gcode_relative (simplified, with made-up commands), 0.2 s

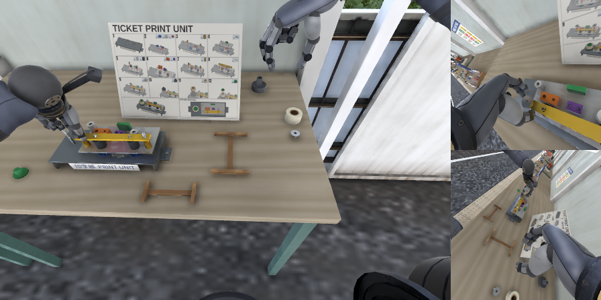R 517 -258 1143, 0 0 -100, 34 94 0, 45, tips 15 17 124, 23 76 125, 7 76 125, -10 41 66, -21 39 60. L 619 257 963, 0 0 -100, -85 -52 0, 37, tips 15 -21 124, 24 -72 125, 6 -73 125, -10 -40 66, -21 -39 60. Base. Head -14 50. Camera 120 -29 1377, 63 -15 -77, -24 -97 -1

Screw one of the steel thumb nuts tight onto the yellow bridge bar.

T1 G91 G1 X0.0 Y0.0 Z0.0 A0.0 B0.0 C0.0 S44.8
T2 G91 G1 X0.5 Y-0.4 Z-0.1 A0.0 B0.0 C0.0 S33.5
T2 M100 (thumb) 0.2 -2.7 0.0
T2 M100 (index) 0.0 4.1 0.0
T2 M100 (middle) 0.0 2.5 0.0
